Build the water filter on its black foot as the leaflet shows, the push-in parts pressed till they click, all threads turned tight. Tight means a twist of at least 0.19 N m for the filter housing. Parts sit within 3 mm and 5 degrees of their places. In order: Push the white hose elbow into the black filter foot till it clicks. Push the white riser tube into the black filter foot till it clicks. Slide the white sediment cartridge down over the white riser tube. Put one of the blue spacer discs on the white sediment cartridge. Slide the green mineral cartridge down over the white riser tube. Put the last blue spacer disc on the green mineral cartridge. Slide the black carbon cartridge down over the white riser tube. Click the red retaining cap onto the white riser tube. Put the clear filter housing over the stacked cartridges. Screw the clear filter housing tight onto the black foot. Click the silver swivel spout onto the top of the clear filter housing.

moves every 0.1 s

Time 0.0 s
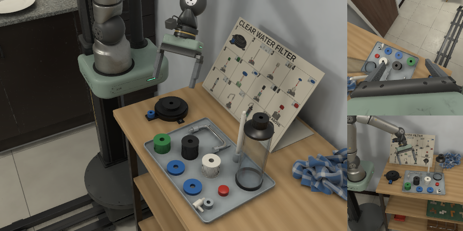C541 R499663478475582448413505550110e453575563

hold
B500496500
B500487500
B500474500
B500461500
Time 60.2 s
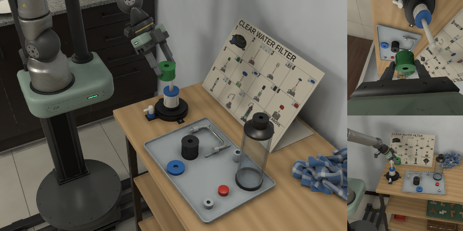C541 R495665504546581463562500578055e392574545

R507482542500505500500
R506490538500503499500
R505500527500502500500
R503507515
R502508506
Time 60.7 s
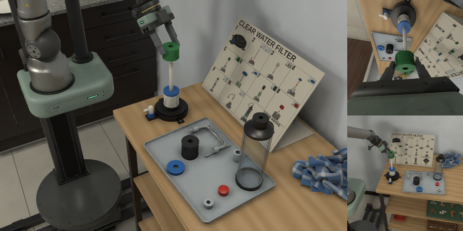C541 R498662521543581460567501574055e392574546

R500505502
hold
R500501500
hold
hold
R500506500
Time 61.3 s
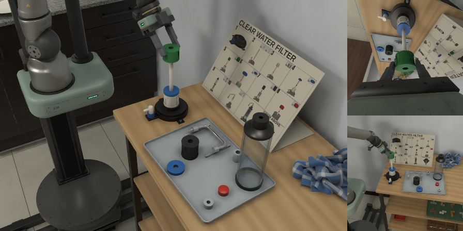C541 R498663521543581460567501574055e393574546

R500512500500500499500
R500514500
R500515500
R500522500
R500530500
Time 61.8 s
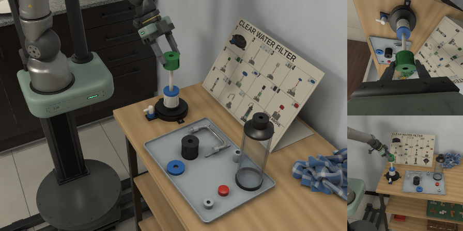C541 R498672521544581460567500574055e398574545

R500537500
R500543500
R500540500
R500531501
R499520500
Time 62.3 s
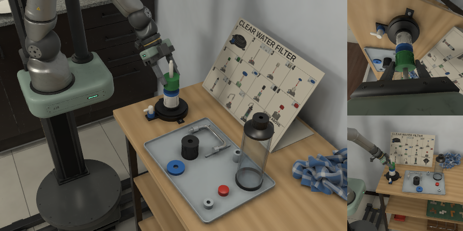C541 R499692521544580460567500574055e413577540

R499511500
hold
R500501500
hold
hold
R500500500
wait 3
R500500500500500500514
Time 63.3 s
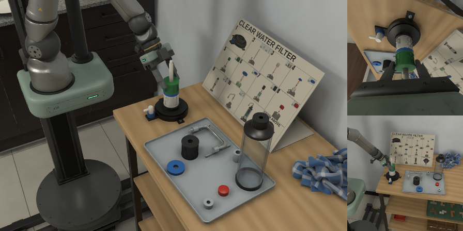C541 R498695521544580460567500574058e415578540

hold
hold
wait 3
R495491503
R489482506
R484476506501499501500
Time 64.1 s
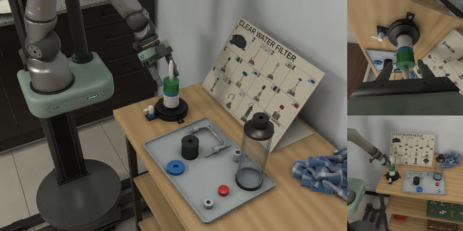C541 R496691523544580460567500574069e410577541

R482476502501498503500
R480479494502497505500
R480484487503495506500
R483492477504493508500
R486498469504491510497
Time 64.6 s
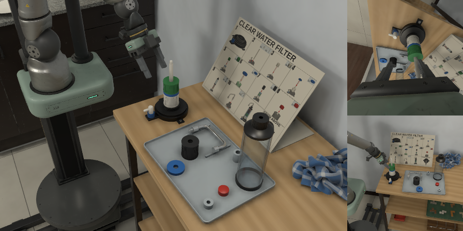C541 R485682518539586467561503579069e393574545

R490504463505489511500
R493509460505488510500
R497513456505488509500
R500516453505487509500
R504518452505486506500
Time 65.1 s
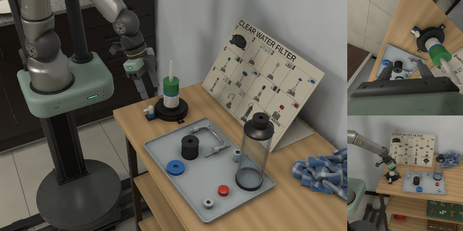C541 R482687494527595484541504591066e403575536

R507520453504485504500
R510520454502485501500
R513520454502486499497
R514521454501486498500
R516522456499486496500
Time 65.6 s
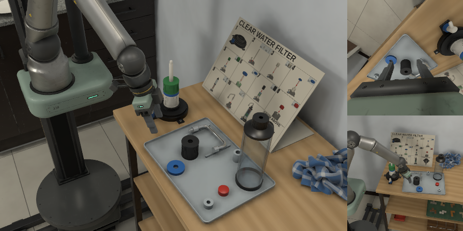C541 R488698468528596497515499599063e417584513

R518522459499488495500
R519522462499490495500
R516519471499494497500
R511514483
R507508492499499499500
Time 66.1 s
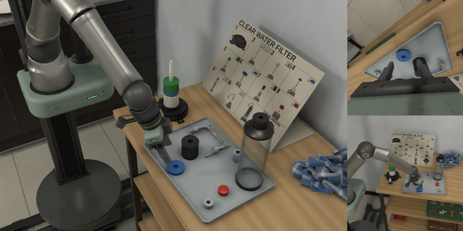C541 R497709451534594501500499600063e423596495

R504505496
R501503499
hold
hold
hold
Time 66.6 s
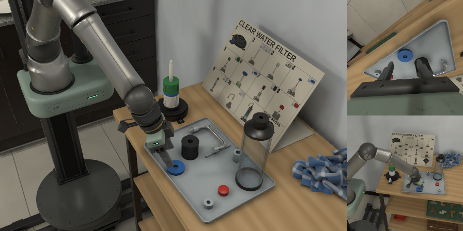C541 R498711450535594500499500600063e423598493

R503509501
R507518501
R509524500
R509525500
R507520500
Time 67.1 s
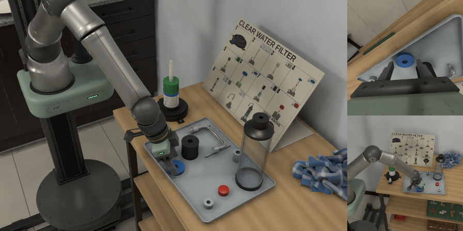C541 R502721450534594500499500600063e428603489

R505512500
hold
R500501500
hold
hold
R500500500500500500486
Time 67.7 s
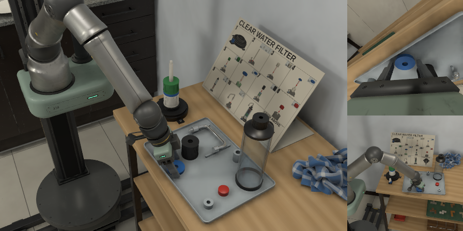C541 R502723450535594500499500600063e429605488

hold
hold
hold
hold
R500500500500500500493
R500500500500500500504
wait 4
R500489501
R500477502
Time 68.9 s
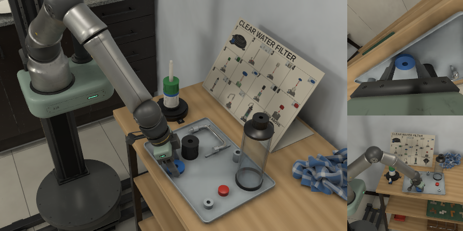C541 R502722450535594500499500600055e429604489

R500467505500501500500
R500462509500502501500
R499457517500502501500
R499456524500503500500
R498457530500504500500
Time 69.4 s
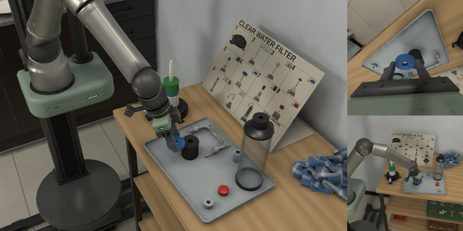C541 R502700457534594499503500600055e423592502

R498459534501504500500
R498462538501504500500
R498465541500504500500
R498468544500504500500
R498470545500503500500
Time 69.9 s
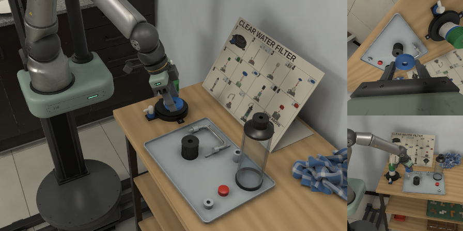C541 R501679479535594496511500599055e413580523

R498473545501503500500
R498475547501504500500
R498479549500504500500
R498482550500504501500
R498487549500503501500
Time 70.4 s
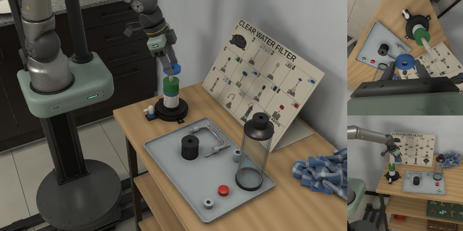C541 R500666506534594493519500598055e402575538

R498494545500502500500
R498502533
R499507519
R500507508501500500500
R500505503
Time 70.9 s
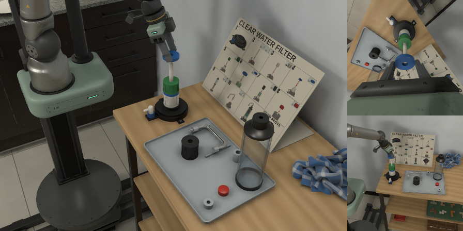C541 R499667521534594493521500598055e398574542

R500503501
hold
hold
R500506500
R500512500
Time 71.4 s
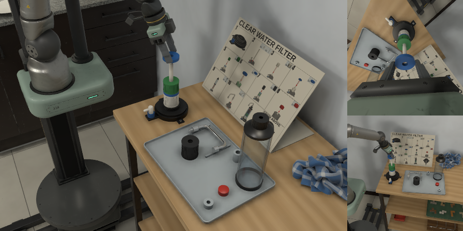C541 R499669521534594493521500598055e399574542

R501515500
R500516500
R500523500
R500530500
R500532500
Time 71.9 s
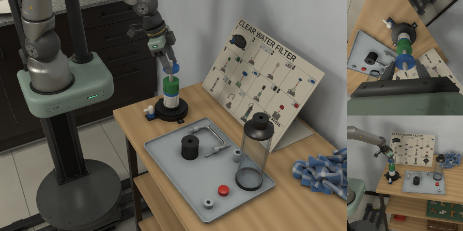C541 R499681521534594493521500598055e405576539

R500529500
R500521500
R500511500
R499504500
hold
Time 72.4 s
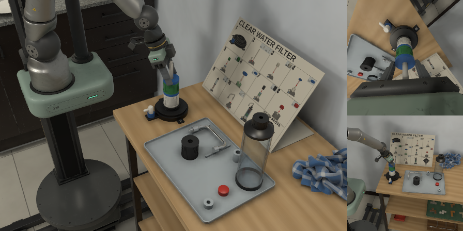C541 R499690521534594493521500598055e411577536

hold
R500500500500500500514
hold
hold
hold
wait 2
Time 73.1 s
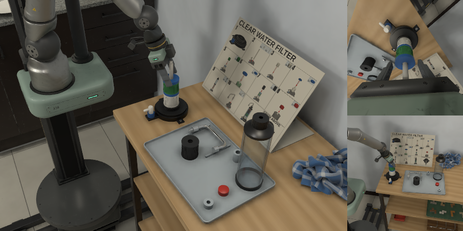C541 R499690521534594493521500598069e411577536

R502493498
R504486496
R512485490500501500500
R521488482500502500503
R526494473500504500500
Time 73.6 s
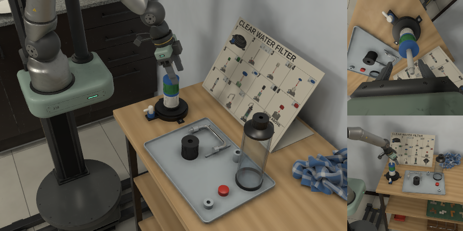C541 R506684515534594492523500597072e412577535

R526498466500507500500
R522503462500508500500
R517506460500508500500
R510508456500509500500
R503511453500510500503
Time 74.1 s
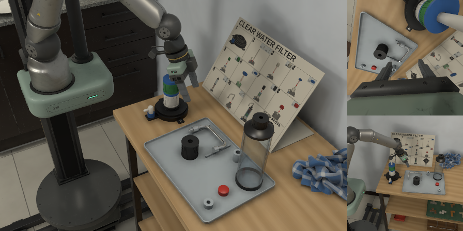C541 R515687493531594488538500592073e423583526

R496515452500510500500
R491518453500510500500e511509486
R488521458499509500500
R489522466499507499500
R492520476499504499500
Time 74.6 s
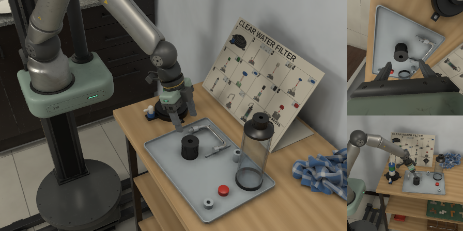C541 R510698470529594482553500585075e429588517

R496516486500502500500
R500510495
R501506498
hold
hold
hold
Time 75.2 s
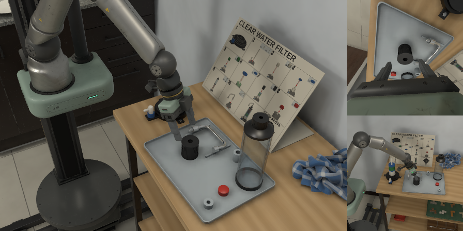C541 R510702468529594482553500585075e431590514

R503509498
R506519496
R507525495
R507525496
R506519497
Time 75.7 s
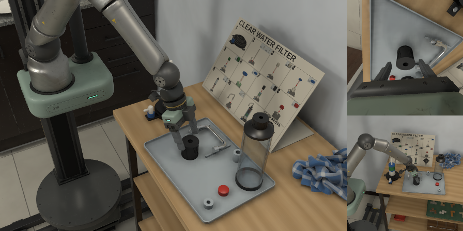C541 R512712466529594482553500585075e437596510

R504511498
R501505499
hold
hold
hold
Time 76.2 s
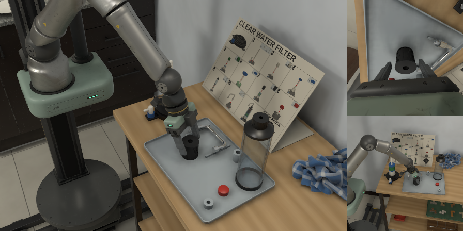C541 R513715465529594482553500585075e439598509

R500500501500500500475
hold
hold
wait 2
R501500500500500500493
R501500500500500500504
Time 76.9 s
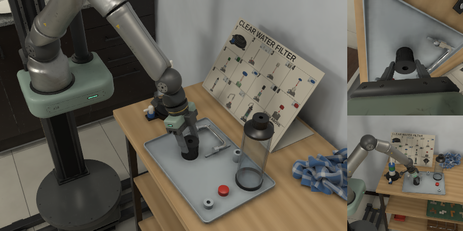C541 R514715465529594482553500585055e439598509

R500500500
hold
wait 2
R500489500
R500476501
R499466504
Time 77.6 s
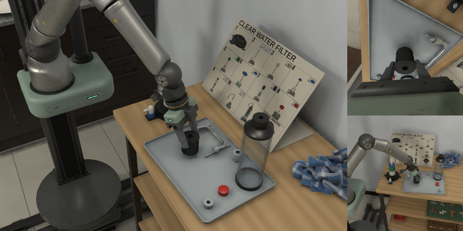C541 R513708466529594482553500585055e437596510

R498460508500499500500
R496455515
R494453521500498500500
R493454527
R492456530500498500500
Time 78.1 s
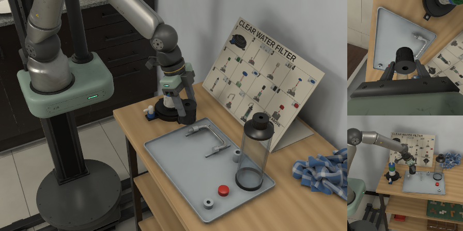C541 R511683476530594483551500586055e424585521

R491458534500498500500
R490461538500498501500
R489465540500498501500
R489468542500498500500
R489471545501498500500
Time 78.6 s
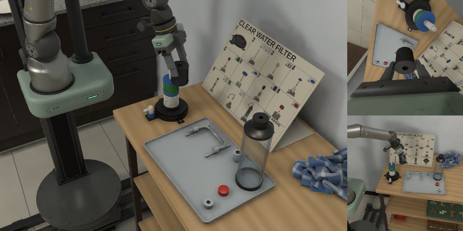C541 R505663499530594484548500588055e408577535

R488475547501498500500
R488482545500498500500
R489490542
R492499530
R496507518
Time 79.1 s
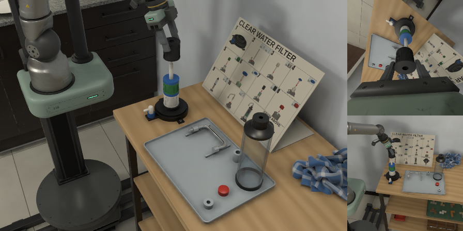C541 R499657520531594484546500589055e396574543

R498508508
R499505503
R500502501
hold
hold
hold
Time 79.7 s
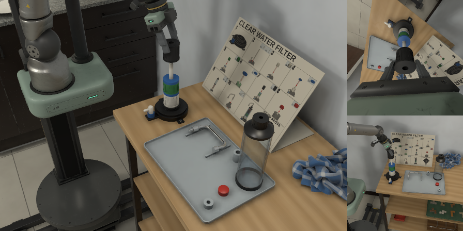C541 R499659521531594485546500589055e397574544

R500505500
R500511500
R500514500
R500515500
R500520500
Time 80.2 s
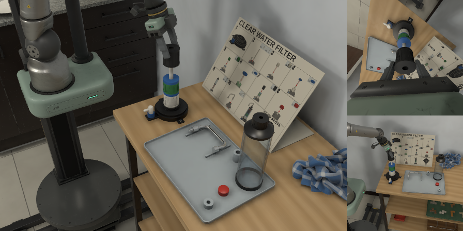C541 R499665521531594485546500589055e399574543

R500526500
R500527500
R500525500
R500518500
R500510500
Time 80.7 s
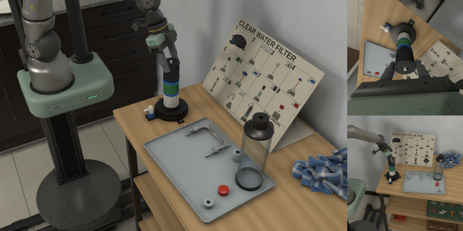C541 R499678521531594485546500589055e405575540

R499504500
hold
hold
hold
R500500500500500500514
hold
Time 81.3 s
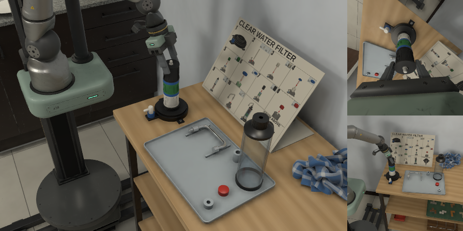C541 R499679521531594485546499589064e405575540

hold
hold
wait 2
R500492500
R500483498
R505481493
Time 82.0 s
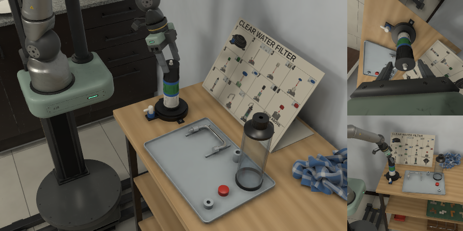C541 R499676521531594485546500589069e403575541

R514484485500500500497
R523492476
R527499468
R529505462500500499500
R529509459500500499496
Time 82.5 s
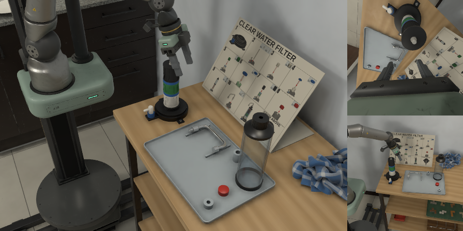C541 R511672507531594485546499589066e413578534

R527512457
R524514456499501499500
R521515456
R519517456499500499495
R517518454
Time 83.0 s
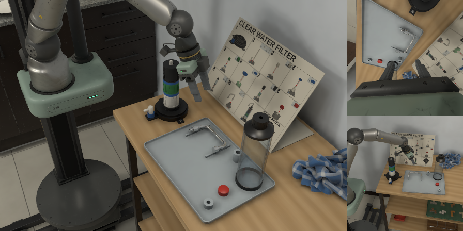C541 R524680482531594484546500589057e429587520

R515519455
R512520454500501499500
R510521454499501499496
R507521454
R506522454
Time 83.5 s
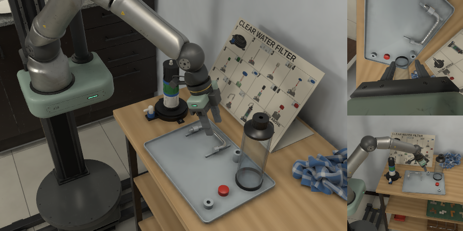C541 R530691457532593483547500588053e438599505

R504523454500501499500
R503524455
R501526459499500499500
R501527464499500499497
R502521475
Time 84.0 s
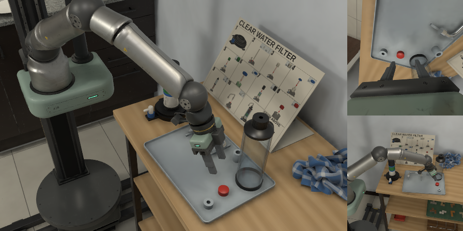C541 R532705433533593483547500588051e443615490

R502515486
R501510494
R501505497
hold
hold
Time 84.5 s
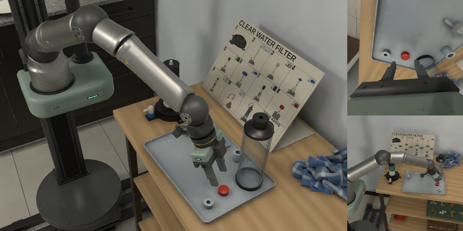C541 R532710429533593482547500588050e445620487

hold
R503510499
R507519497
R509525495
R509524495
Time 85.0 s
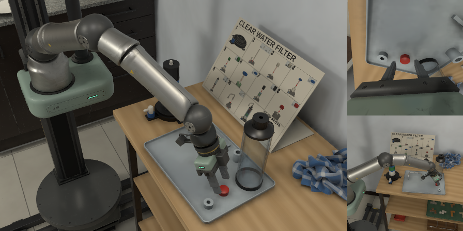C541 R535719427533593482547500588050e448626485

R507519496
R504512498
R501505499
hold
hold
hold
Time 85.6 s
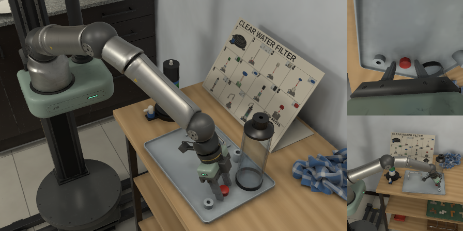C541 R537723426533593482547500588050e450631484

R500500500500500500464
hold
hold
hold
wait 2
R500490501
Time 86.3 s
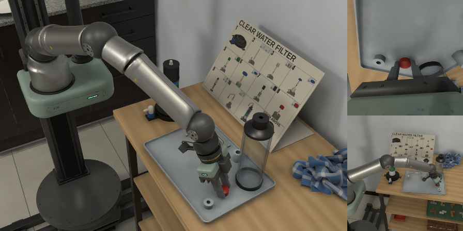C541 R537723426533593482547500588031e450631484

R499479503
R496471510
R493468518
R490465526
R487466533
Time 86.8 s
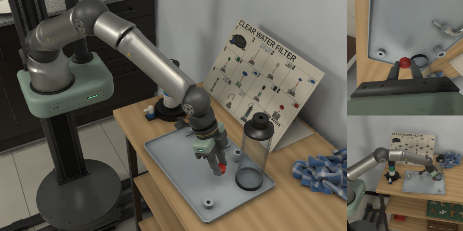C541 R533706436533592482547500588031e445617490

R485468537
R484469540
R484471541
R484473542
R483474542501499501500
